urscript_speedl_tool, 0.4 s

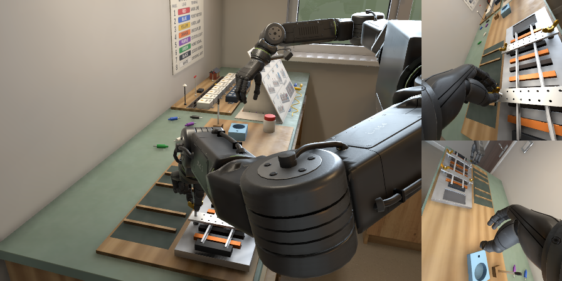R 120 342 1092, 0 100 0, -79 0 -62, 36, tips 13 15 105, 20 64 106, 5 64 105, -8 34 55, -18 33 50. L -31 435 648, 0 100 -1, 31 -1 -95, 6, tips 13 -31 104, 20 -50 105, 5 -50 105, -9 -36 47, -19 -35 43. Base. Camera 514, 0 41 91, 100 0 0

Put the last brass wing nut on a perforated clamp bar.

speedl(in_tool([0.000, 0.000, 0.000, 0.00, 0.00, 0.00]), a=5) # right
rq_move(140) # right
set_thumb([0.000, 0.000, 0.000]) # right
set_index([0.000, 0.000, 0.000]) # right
set_middle([0.000, 0.000, 0.000]) # right
set_ring([0.000, 0.000, 0.000]) # right
set_little([0.000, 0.000, 0.000]) # right
speedl(in_tool([0.000, 0.002, 0.007, 0.13, -0.01, 0.00]), a=5) # left
rq_move(255) # left
set_thumb([-0.001, 0.011, 0.003]) # left
set_index([0.000, -0.003, 0.002]) # left
set_middle([0.001, -0.005, 0.002]) # left
set_ring([0.000, 0.000, 0.000]) # left
set_little([0.000, 0.000, 0.000]) # left
set_base([0.000, 0.000, 0.000])
